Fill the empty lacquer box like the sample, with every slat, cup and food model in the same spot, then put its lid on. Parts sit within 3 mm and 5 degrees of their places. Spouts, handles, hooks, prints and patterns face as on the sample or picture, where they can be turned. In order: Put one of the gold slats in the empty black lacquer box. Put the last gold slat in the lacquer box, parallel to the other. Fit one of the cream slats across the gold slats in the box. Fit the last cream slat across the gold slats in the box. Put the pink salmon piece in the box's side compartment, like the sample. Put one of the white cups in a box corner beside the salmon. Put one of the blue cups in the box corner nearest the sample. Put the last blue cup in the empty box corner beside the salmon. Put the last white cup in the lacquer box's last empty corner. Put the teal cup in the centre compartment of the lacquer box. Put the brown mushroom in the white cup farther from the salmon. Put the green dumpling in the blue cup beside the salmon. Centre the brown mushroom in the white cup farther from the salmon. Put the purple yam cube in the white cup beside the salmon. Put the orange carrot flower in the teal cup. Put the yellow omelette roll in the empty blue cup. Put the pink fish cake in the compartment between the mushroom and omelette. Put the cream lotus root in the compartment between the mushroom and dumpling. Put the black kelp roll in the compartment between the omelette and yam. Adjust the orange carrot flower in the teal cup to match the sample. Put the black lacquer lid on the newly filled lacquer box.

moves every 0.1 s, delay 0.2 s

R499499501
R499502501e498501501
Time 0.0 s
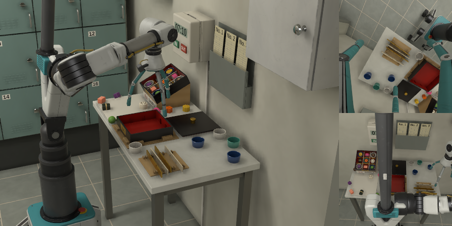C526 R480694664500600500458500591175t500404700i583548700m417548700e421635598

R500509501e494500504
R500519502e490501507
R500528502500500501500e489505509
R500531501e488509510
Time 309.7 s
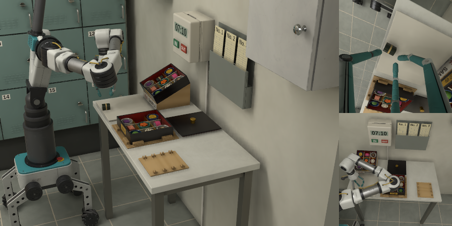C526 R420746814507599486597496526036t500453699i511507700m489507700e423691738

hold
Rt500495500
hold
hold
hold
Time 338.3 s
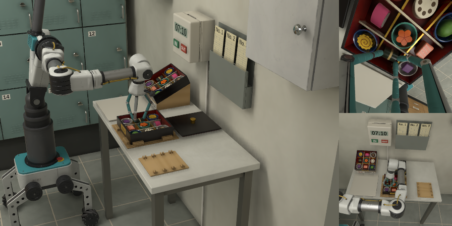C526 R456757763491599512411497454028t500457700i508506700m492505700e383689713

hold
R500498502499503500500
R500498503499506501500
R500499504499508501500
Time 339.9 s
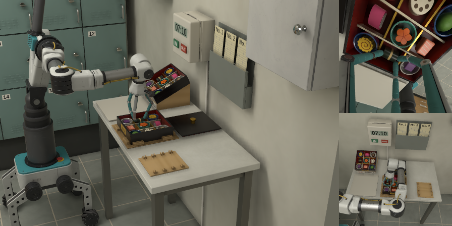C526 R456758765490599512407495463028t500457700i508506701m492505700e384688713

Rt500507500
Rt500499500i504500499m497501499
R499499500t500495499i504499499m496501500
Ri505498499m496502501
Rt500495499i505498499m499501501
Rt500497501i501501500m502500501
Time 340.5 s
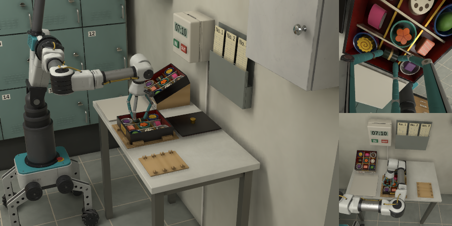C526 R456758764490599512407495463033t500455700i511506700m489506699e384688713

Rt500497501i498502500m502499500
Rt500499502
Rt500498501
hold
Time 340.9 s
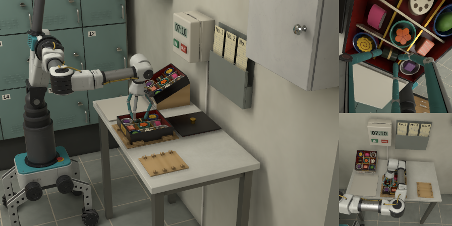C526 R456758764490599512407495463036t500453700i513506699m490506700e384688713

Rt500497499
hold
Rt500497498
hold
R499499501t500497500
Rt500499501
Rt500501501
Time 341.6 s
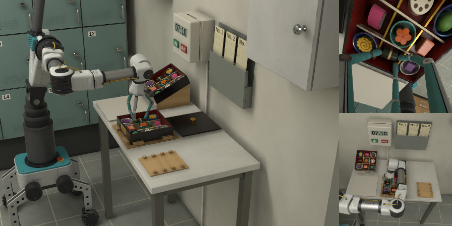C526 R456758764490599512407495463035t500453699i512507699m490506700e384688713

R500499500502500502500
R500498499504501503500t500501501
R500498499504501503500
Rt500499501
Rt500498500
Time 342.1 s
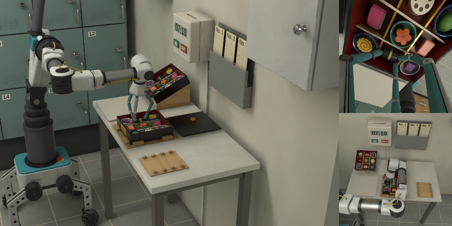C526 R456758764488598515407494464034t500455700i512507699m490506700e384689713

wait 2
Rt500501499i499499500
hold
R499498501t500501500i499499501
Ri499499501
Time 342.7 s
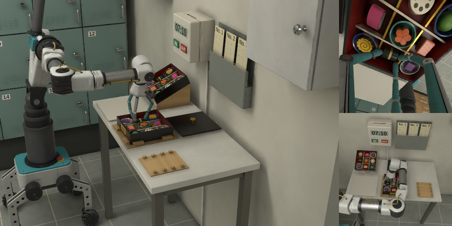C526 R456758764487598516407494464034t500454700i512506699m490506700e384689714

hold
Ri497499500
hold
Ri497498499
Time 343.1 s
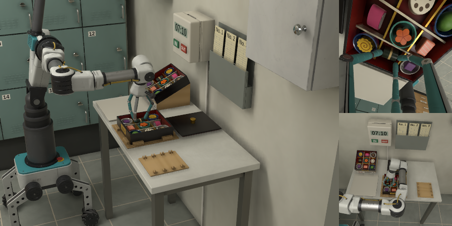C526 R456757764487598516407494464033t500455700i510506700m490506700e384689714

Rt500501500i497497499
Rt500502500
hold
Rt500503500i499497499
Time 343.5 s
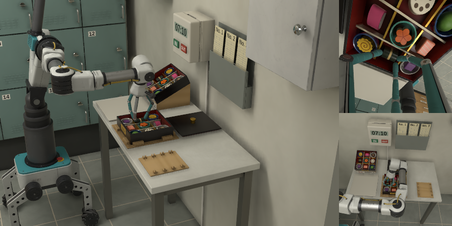C526 R456757764487598516407494464031t500455700i507505700m490506700e384689714

Ri500498499
hold
hold
R498499500
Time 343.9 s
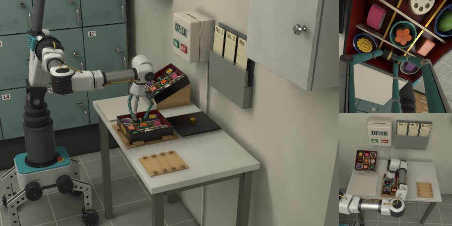C526 R456757764487598516407494464031t500455700i508505700m490506700e384689714

hold
hold
R498498500
Rt500496500i499499500
Ri499498500
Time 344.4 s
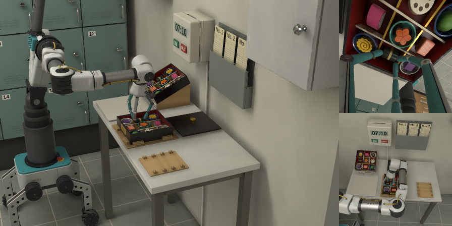C526 R456758764487598516407494464031t500455700i508505699m490506700e384689713

Rt500496500
Rt500496500i500499500
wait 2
Ri500501500
hold
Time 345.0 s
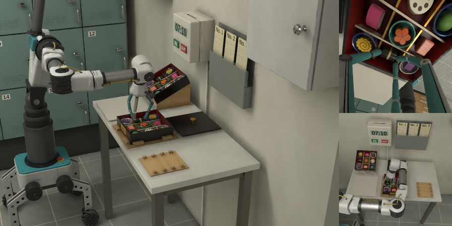C526 R456757764487598516407494464033t500452700i507505700m490506700e384688713

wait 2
R499497501
R499496501
R499493501
R499491500500499500500
R501485498499497499500t500499500
R504481494498494497500t500501500
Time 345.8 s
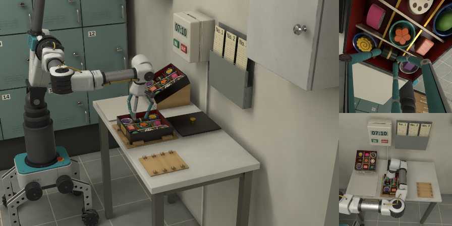C526 R456757764487598516407494464034t500450700i507505700m490506700e384688713

R509483488496489494500m499500500
R514488481493483491500t500501500
R517493477491480490500t500501500
R519495476491479490500
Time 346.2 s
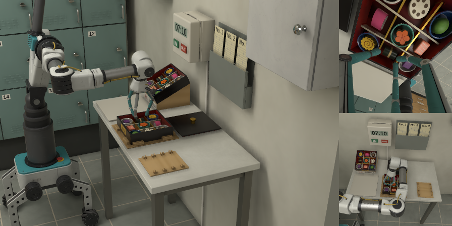C526 R458752761490599513410497457034t500450700i507505700m489506700e384688714

R516496479492483492500
R513497483494487495500
R508497489496493497500
hold
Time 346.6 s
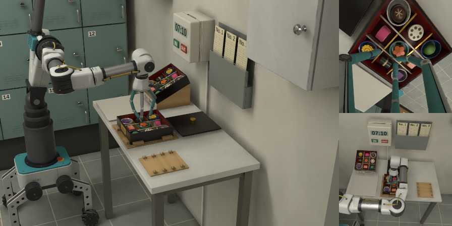C526 R464751753498600503421500439034t500451700i507505700m489506700e385688714

hold
hold
hold
Rt500503500i512507500m492505499
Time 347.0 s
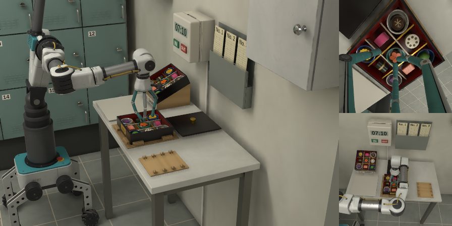C526 R466750751500600500423500436034t500451700i507505700m489506700e385688714

Rt500508500
Rt500512500
Rt500512500i503501500
Rt500512500
Rt500512500
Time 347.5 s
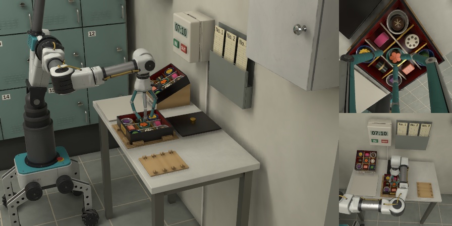C526 R466750751500600500423500436043t500459700i519511700m481511699e385688714

Rt500502499i498499499m502499499
Rt500504499i493496498m507496498
R498499501t500505500i501500500m499500500
R498502501t500504500i498499500m502499500
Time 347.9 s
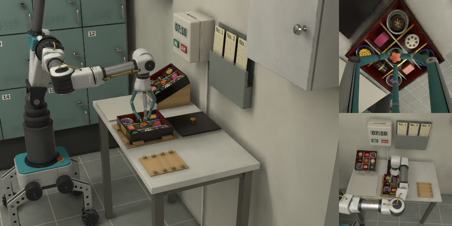C526 R466750751500600500423500436034t500472700i519511699m481511699e385688714

R498506501t500500501i504503501m496502501
R499509501t500501500
R499511501m497502501
R499510501i501500500
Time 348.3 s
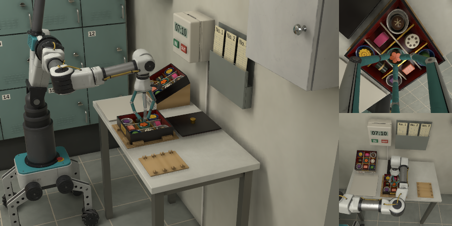C526 R466752751500600500423500436030t500475700i518510699m483510699e385688714

R499508501
R499506500
R499504500
R499503500
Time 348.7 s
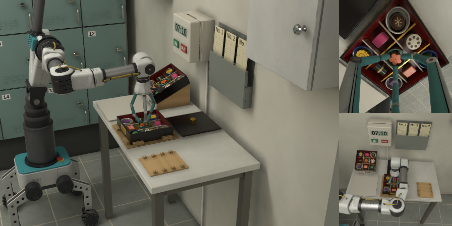C526 R466755751500600500423500436032t500477699i519511699m481511700e385688714

R500501500
hold
R501500500
R501500499t500500501
R501500499
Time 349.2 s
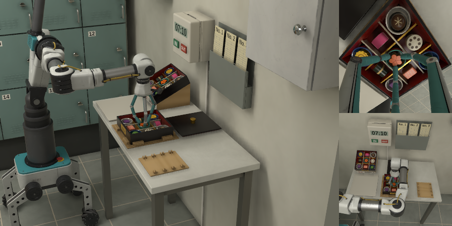C526 R466756751500600500423500436031t500478699i519511699m481511700e385688714

Rt500499501
hold
R499498500t500498501
R498495501
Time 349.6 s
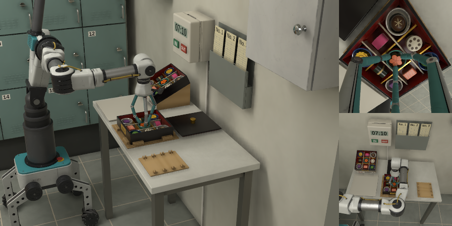C526 R467756751500600501423501436031t500479699i519511699m481511700e385688714

R498492501
R498490501
Rt500500499
R499494501
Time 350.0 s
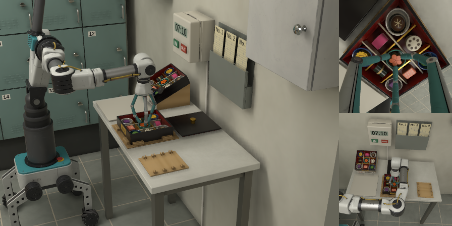C526 R467755751500600500423500436032t500477700i519511699m481511700e385688714

hold
hold
hold
R497501500t500502500i499499500m501499500
